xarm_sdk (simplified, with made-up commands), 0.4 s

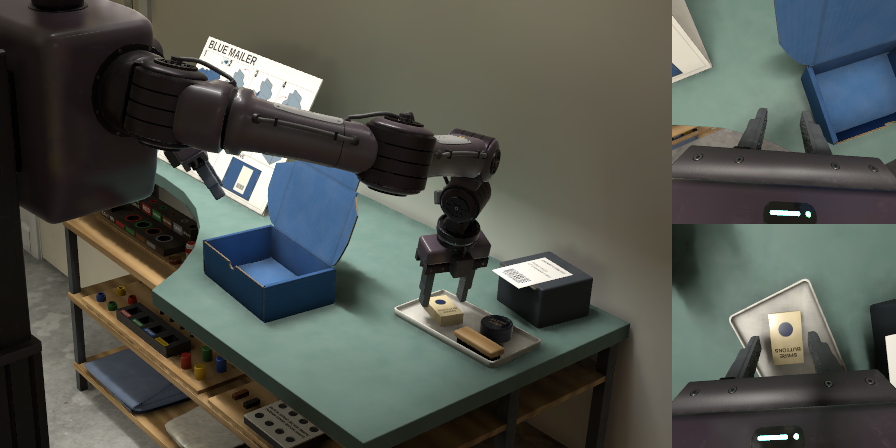R 575 -288 44, 10 23 -97, 91 -41 0, 58. L 449 167 133, 42 -27 -87, -54 -84 0, 40. Base. Camera -722 -1370 901, 64 66 -40, 73 -69 3
right.set_servo_cartesian([574.7, -288.1, 44.0, -179.9, -14.6, 65.8])
right.set_gripper_position(445)
left.set_servo_cartesian([448.9, 166.9, 132.9, -180.0, -30.0, -32.7])
left.set_gripper_position(312)
base.move(0.0, 0.0, 0.0)

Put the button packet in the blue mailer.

right.set_servo_cartesian([575.1, -288.5, 29.8, -180.1, -14.7, 65.8])
left.set_servo_cartesian([449.4, 166.9, 132.7, -180.0, -29.9, -32.7])
base.move(0.2, 0.0, 0.0)
